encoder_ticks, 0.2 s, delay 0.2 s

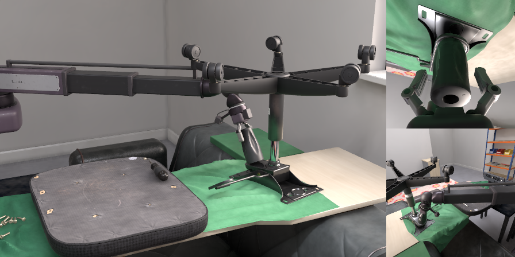R joints 37 239 239 -14 -69 21, 840 -659 127, 14 -40 -91, 83 54 -11, 70. Torso joints 524. Camera -54 -2171 729, 39 87 -30, 91 -41 -1
2473,239,239,1884,1262,2285,70,524

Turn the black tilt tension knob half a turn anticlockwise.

2473,241,241,1885,1262,2285,40,524
